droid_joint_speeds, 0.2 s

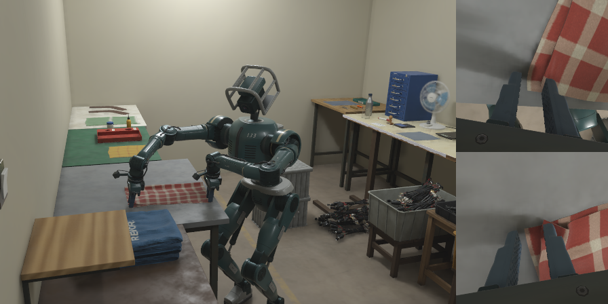R joints 96 15 -114 46 -85 83 -120, 632 -223 825, 4 -26 -97, -50 -84 20, 26. L joints 85 24 -90 115 89 -79 60, 339 -6 827, -7 -19 -98, -51 -83 20, 24. Torso joints 282. Base. Camera 1716 1321 1639, -72 -63 -29, -67 74 2

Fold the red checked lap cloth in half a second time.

[-0.02, 0.00, 0.10, 0.03, 0.02, -0.20, 0.04, 0.77, 0.08, 0.06, -0.06, 0.03, -0.06, -0.14, -0.03, 0.74, 0.000, 0.000, 0.000, 0.00]
